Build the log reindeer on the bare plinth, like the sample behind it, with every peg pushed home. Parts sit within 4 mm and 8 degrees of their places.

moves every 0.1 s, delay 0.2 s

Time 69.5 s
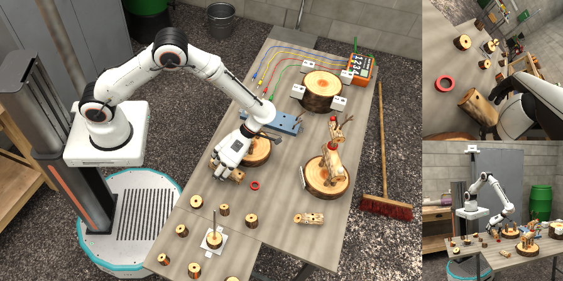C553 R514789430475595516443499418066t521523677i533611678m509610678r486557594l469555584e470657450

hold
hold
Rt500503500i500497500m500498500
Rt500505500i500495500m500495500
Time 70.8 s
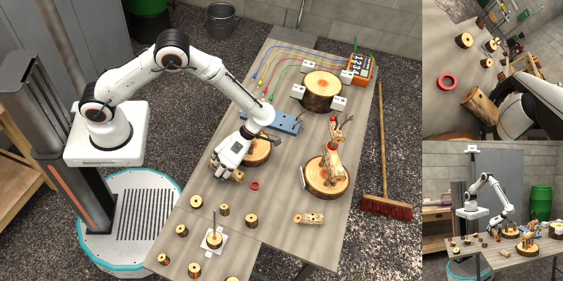C553 R514790430475596517443499418054t521524677i533599678m509599678r486557594l469555584e470657450

Rt502528494i499487497m500488496r500500496
R499498499t502526495r500500496l501501496
R499489499t502528494i498484496m499485496r500500496l501501497
R500479500500501500500r500501496l501501497
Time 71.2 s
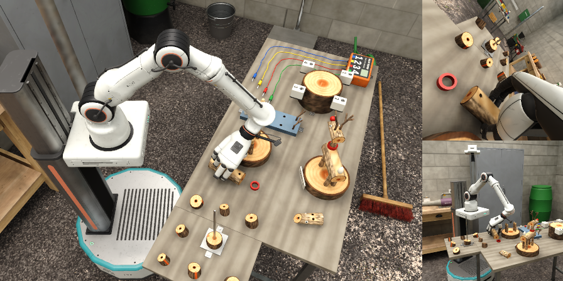C553 R514790430475596517443499418050t522528676i534599678m509599677r486557589l470556581e470657450

R502472502500505500500m499486496r500501496l500501497
R503469504500511500500
R506465507500518500500r500501496l500501497
R508462509500523500500
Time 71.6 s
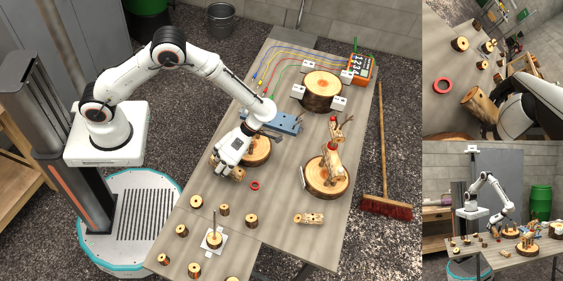C553 R514783431476596517440499420049t522528677i533598678m509598678r486558585l470558577e467653450

R510460511500526500500r499501497l500501497
R510460511500527501500
R509461511501526501500r499502498
R509462512501526500500
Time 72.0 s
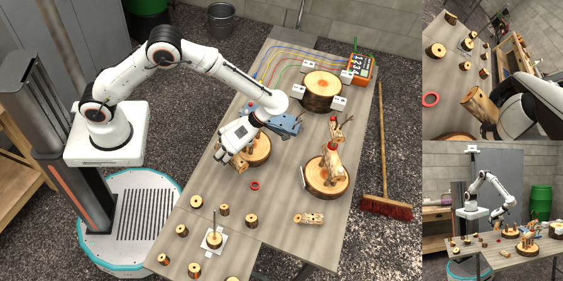C553 R519765436485596524415499447049t522528677i533598678m509598678r486559581l469559573e465651446

R512468515501526500500
R516476519501527500500
R520488525501526500500
R524495529501526500500
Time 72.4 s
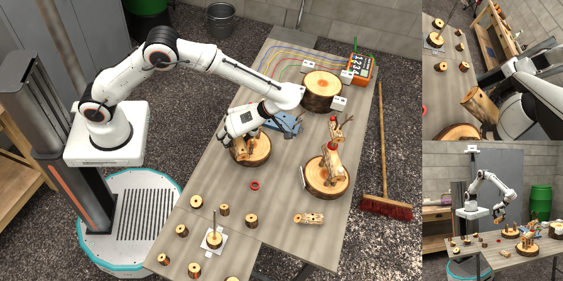C553 R525750442495596528401500484049t522528677i533598678m509598678r485560579l469559572e464651443

R525501531501526500500
R524503529501525499500
R519506523501519499500t500528493r500501500
R513509516501513499500
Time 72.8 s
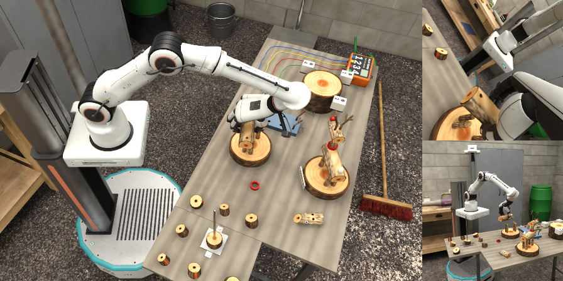C553 R536749454505596528403498523049t522528677i533598678m509598678r485560579l469559572e469656443

R506513509501508498500
R502513503
R499508500
hold
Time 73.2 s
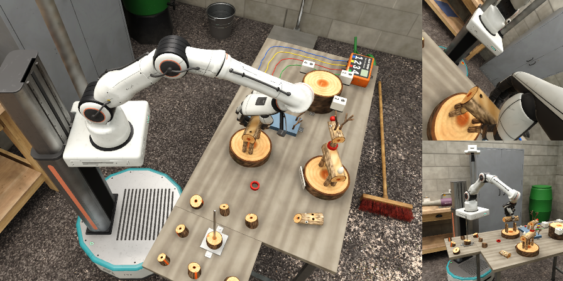C553 R542754460510596526408499540049t521528676i533598678m509598678r486561580l469559572e470658444

hold
hold
hold
hold
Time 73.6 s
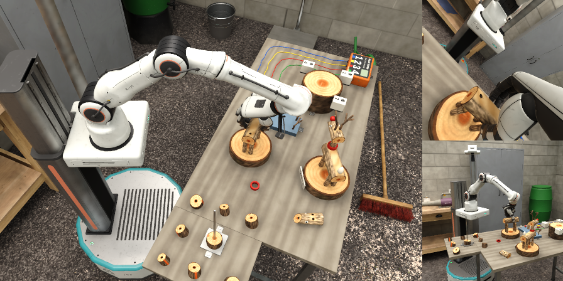C553 R542755460511596527408500540049t521528676i533598678m509598678r486561580l469559572e470657443

R499499500
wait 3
R498500501501501500500
R497502501502501499500
R496503500502501499500
R497503500501501499500
R498503500
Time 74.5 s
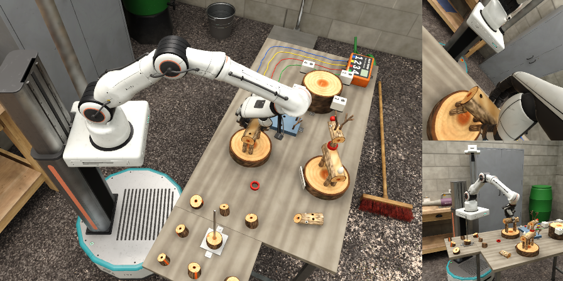C553 R541756461512595529409499541049t521528676i533598678m509598678r486561580l469559572e470657443

R499503500t502529494
R499503499
R499503499
R498504500
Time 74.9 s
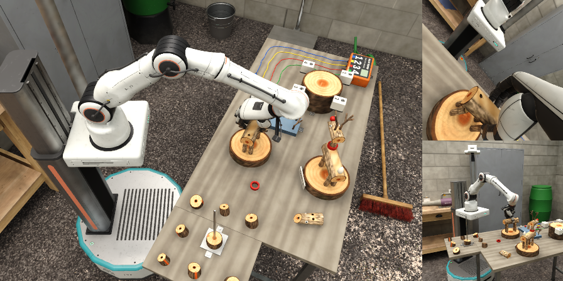C553 R541758461513595529409500541049t521528676i533598678m509598678r486561580l469559572e470657443

R498504500
R499504500
R499503499
R499502499
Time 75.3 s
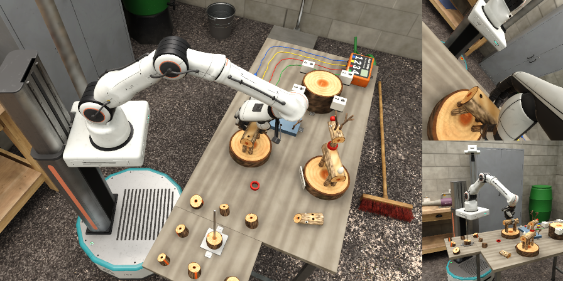C553 R541760461513595529409500541049t521528677i533598678m509598678r486561580l469559572e470658443

hold
R499500500
hold
R499499500
hold
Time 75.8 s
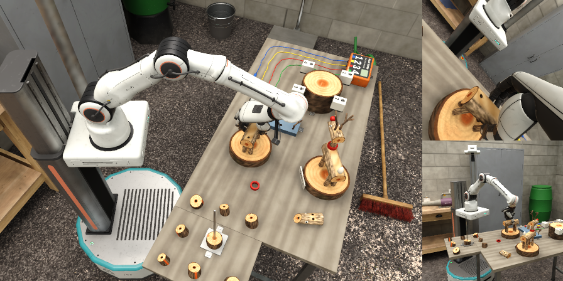C553 R541762461513595529409500541049t521527676i534598678m509598678r486561580l469559572e471658443

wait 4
Rt502527494i499486496
Rt501513498i499493499m500494498
Rt500499500i500501500m500500501
Rm500501500
Rt500499500i500502500m500502500
Rt500499500i500502500m500502500
Rt500497500i500503500m500503500
Rt500493500i500510500m500510500r500498506l500499502
Rt500495500r500498505l501497508
Rt500499500r500496506l501498505
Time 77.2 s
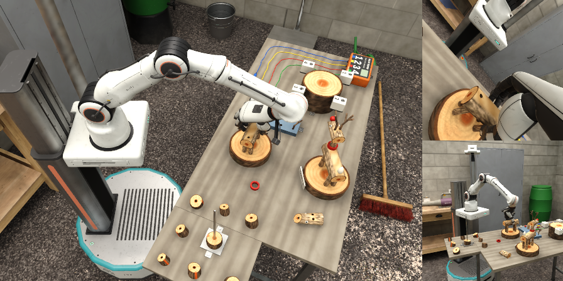C553 R541762461513595529409500541058t521523677i533603678m509602678r486561580l469559572e471658443

Rt500503500r500498507l502497505
Rr500499506l501498504
R499498500r500501505
R499492500r500500503l500500502
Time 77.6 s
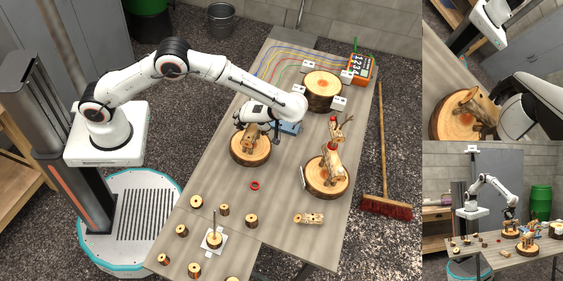C553 R541762461513595529409500541068t521521677i533611678m509610678r486556589l470555580e471658443

R499482499r500500502l500500502
R499476499l500501502
R499477499
R499485499
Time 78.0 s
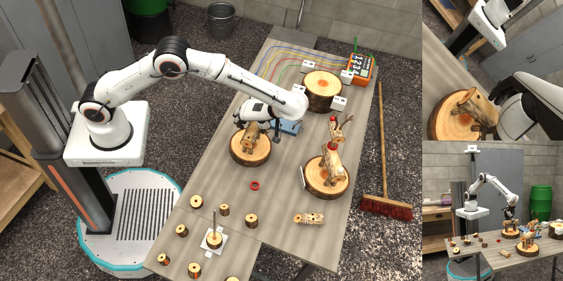C553 R541757461513595529409500541067t521522677i533611678m509610678r486557593l470555583e469656443

hold
R499499500
hold
hold
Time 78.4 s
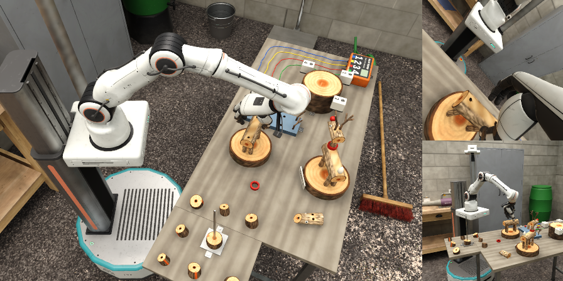C553 R541752461513595529409500541067t521522677i533611678m509610678r486557593l469556584e468655443

Rt500498500i499502500m500498499
Rt500490502i497513502m499481490
Rt500479502i493526502m498459466
Rt501475500i491526499m499461447
Rt501475497i492521496m503477446
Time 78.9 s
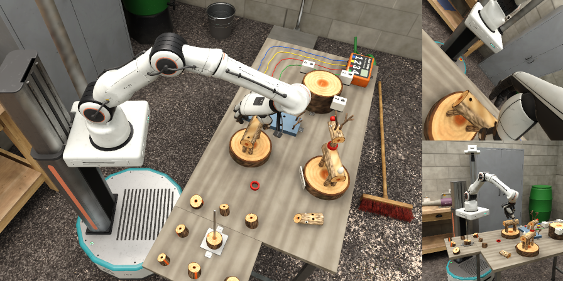C553 R541752461513595529409500541075t521511679i530627681m505586663r486557593l469556584e468655443

Rt500483496m502492471
Rt500490498i498509497m500496489
Rm500499493
Rt500499500
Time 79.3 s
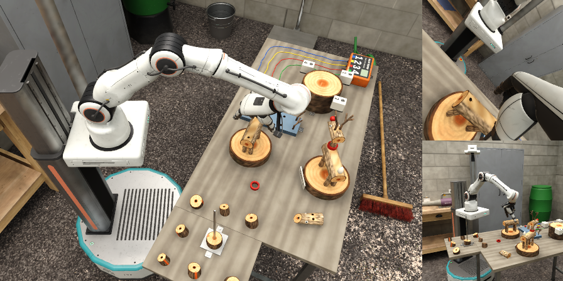C553 R541752461513595529409500541097t521485675i522646677m509562612r486557593l469556584e468655443

hold
hold
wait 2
R500500504498497499500t500509501i500495501
R500502510495494498500t500515501i500489501
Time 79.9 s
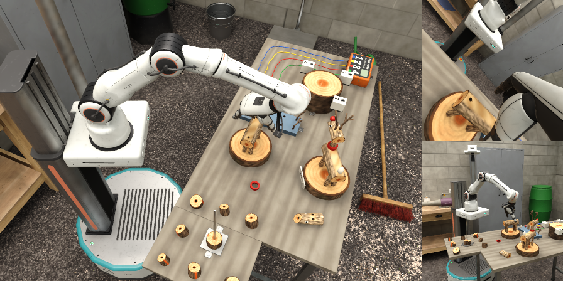C553 R541752461513595529409500541098t521484675i522646677m508562606r486557593l469556584e468655443

R501503516492492498500t500515501i500490500
R501503519490490497500t500513500i500492499
R502504521489488496500t500513500i500492499
R501505523488487496500t500513500i500489500
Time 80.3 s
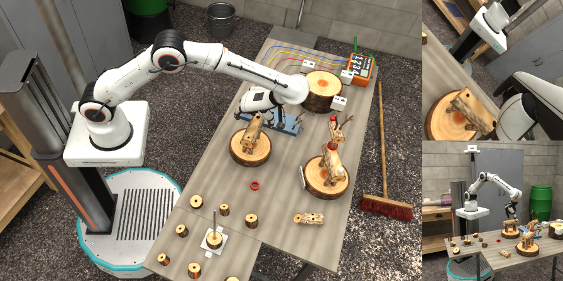C553 R542753466513597520405506530074t522502677i522632678m508562606r486557593l470556584e469655449

R502505523488487496500t500513500i500488500
R502505523488487496500t500511500i500488500
R501505522489488497500t500510500i500488500
R500506522489488497500t500509500i500488500
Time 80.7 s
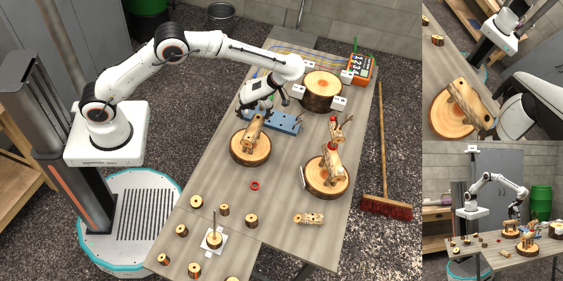C553 R543756475516599505402515509050t522519677i522617678m508562606r486557593l470556584e469656460

R501505522488487496500t500509500i500488500
R501505522488487496500t500509500i500489500
R501506522488487496500t500507500i500495500
R501506522488487496500t499503500i499496500
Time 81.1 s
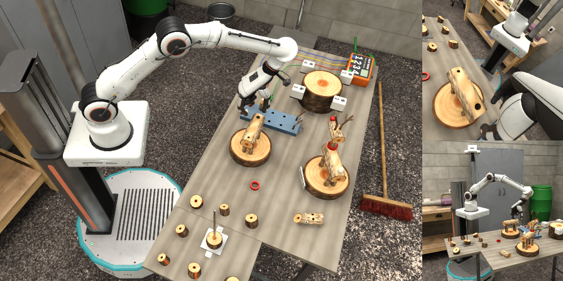C553 R544759485521597491403520487031t522530677i522602678m509562605r486557593l470556584e469659471

R501506522488487496500t500499500i500498500
R501506521489487496500t500504499i500493499m500500499r500500499l501500499
R501506521489487496500t500502500i499498500m500501500r500500501l501500500
R500506521488488496500t500503499i500497499r500501500
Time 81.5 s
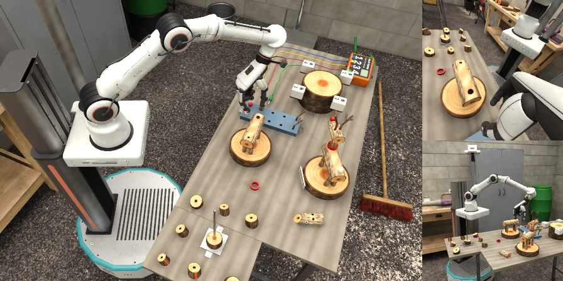C553 R546761494529593479409520464025t521533676i522598678m509561605r486557593l470556584e468664482

R500507521488488496500t500499500i500502500m500500501r500500501l500500501
R501506521488487496500i500501500
R500506521489487496500t500499501
R500507520489487496500
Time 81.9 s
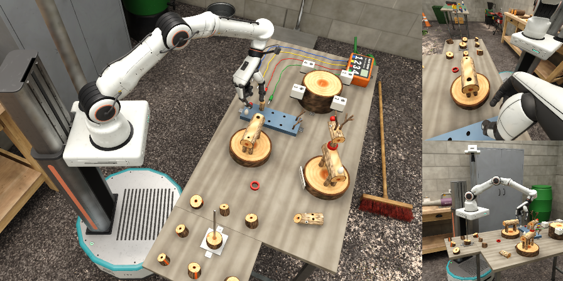C553 R547764503538587469419516444024t521535676i522598678m509562605r486557594l470555585e466670493

R501506520488487496500
R500507520488487496500
R500507519489488496500
R501506517490489496500
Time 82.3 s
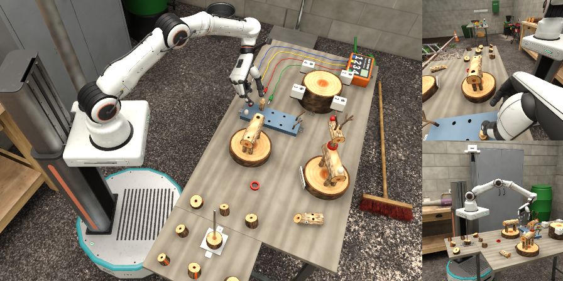C553 R549767512549579463432509427024t521535677i522598678m509562606r486557594l470555585e463677502

R501507513492491497500
R501508508494493498500
R503509502496496498500
R504510499498498499500
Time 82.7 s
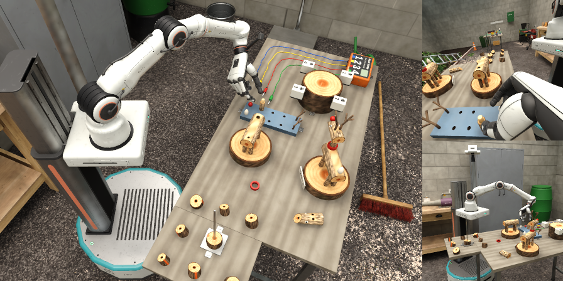C553 R550770518557572461443501418024t521535677i522598678m509562606r486557594l470555585e462683508

R504510498
R503507497
R501503497
hold
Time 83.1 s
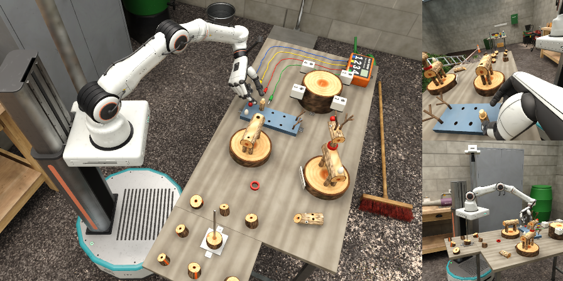C553 R552774518558571460444500417024t521535677i522598678m509562606r486557594l470555585e463688509

hold
hold
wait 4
R504505496
R508511493501499499500
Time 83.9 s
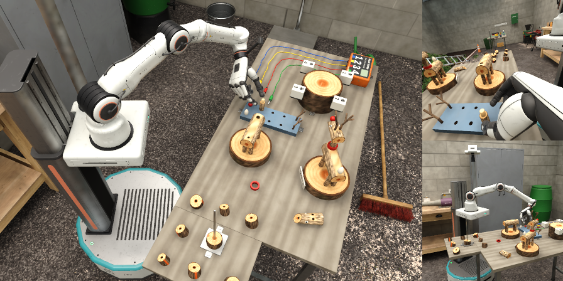C553 R552775518559571460444500417024t521535677i522598678m509562606r486557594l470555585e463688509

R510513492
R507509493
R504505496
hold
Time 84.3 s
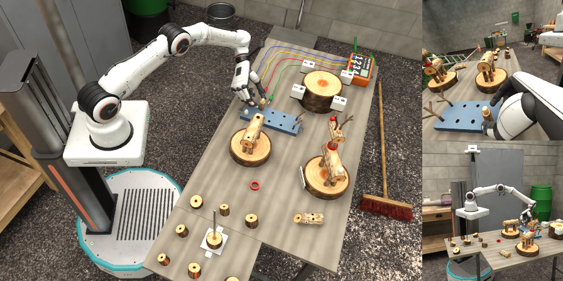C553 R555779516559570461445501417024t521535677i522598678m509562606r486557594l470555585e464690508

hold
hold
Rt500504500i499498500
Rt500506500i499496500
Rt500506500i500496500
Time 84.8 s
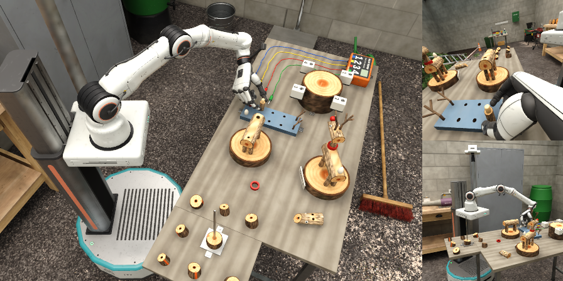C553 R557780515559570461445501417024t521535677i522598678m509562606r486557594l470555585e465692508

Rt500505500i500495500
Rt500505500i500495500
Rt500504500i500495500
Rt500505500i500495500
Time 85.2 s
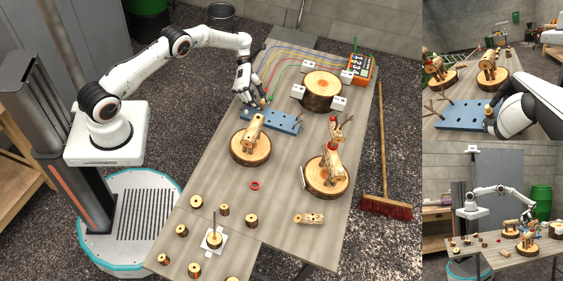C553 R557780515559570461445501417014t522542677i522593678m509561605r486557594l470555585e465692508

Rt499505500i500495500
Rt499505500i500494500
Rt500503499i500496499r500500499
Rt501510497i501491497m500500496r500501496l500500497
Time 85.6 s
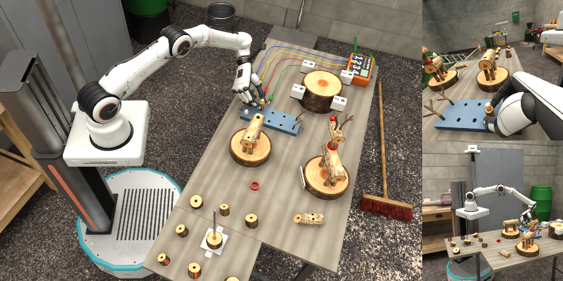C553 R557780515559570461445501417007t521547677i522589679m509561605r486557594l470555585e465692508

Rt502516495i503485495r500500496l501500496
R499497499t502517495m500500495r500500496l501501496
R499488499t502518495i503483495m500500495r500500496l501501496
R499479498r500500496
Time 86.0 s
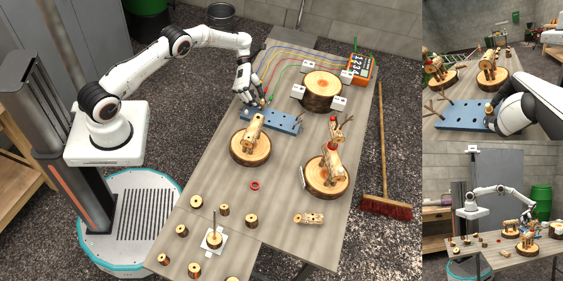C553 R557780515559570461445501417005t521548677i522587678m509562602r486557590l470556581e465692508

R498473497500501500500m500500496r500501496l501501497
R498472495500502501500m500500496r500501496l500501497
R497466489500504500500
R495460482500507500500m500500496r499501496l500501497
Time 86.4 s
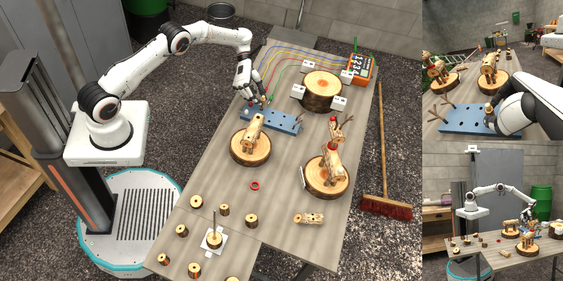C553 R556771514559571461444501417005t521548677i523587678m509562596r486558585l470557577e464685506

R494455477500508500500
R493455473499509500500m500501496r499501497l500501497
R492458469499510500500
R492461465499510500500t503517495m500501498r500502499l500501499
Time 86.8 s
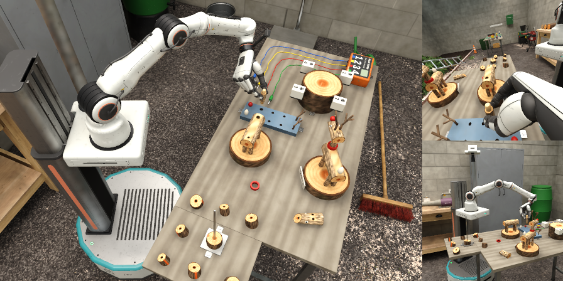C553 R554754507555571456437501422005t521548677i523587678m509562592r486559581l470558574e462673501

R491463462499510500500
R489465460499510500500
R489474458499509500500
R489486459499509500500
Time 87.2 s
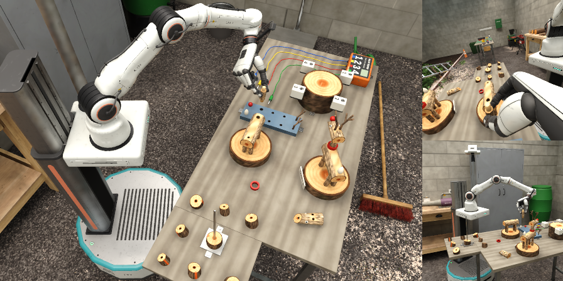C553 R550738492549571449427501431006t522548677i523587678m509564590r486560580l469560572e460661492

R491499465499508500500
R493509474500506501500
R496514485
R497514494
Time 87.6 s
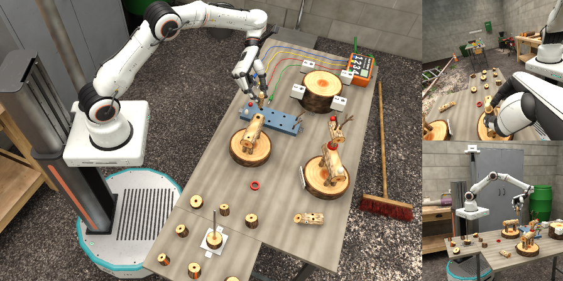C553 R546734476543571444420501440006t522548677i523587678m509564589r486560580l469560572e460656485

R498508498
hold
hold
R499499499
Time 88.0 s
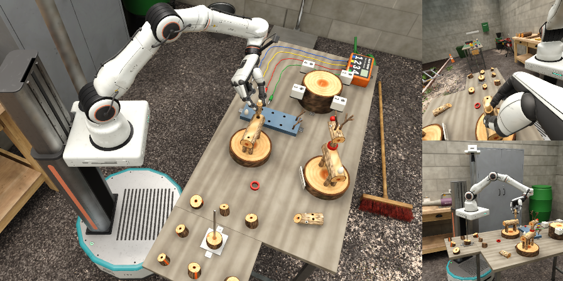C553 R545739473541571444419500441006t522548677i523587678m509564589r486560580l469560572e461657485

R500501499499500500500
R501504500498500501500
R502505500497500502500
R501505500
R500504500
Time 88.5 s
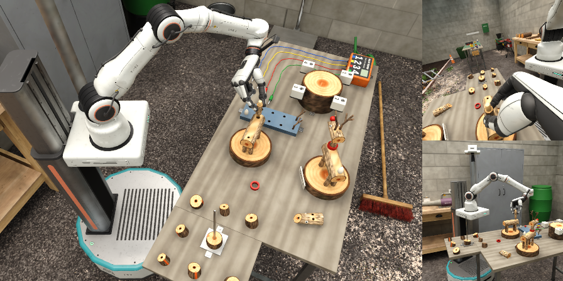C553 R546740474540571442419498441006t522548677i523587678m509564589r486560580l469560572e463659486

R499504499500500500500
R499504499
R499504499
R499504499
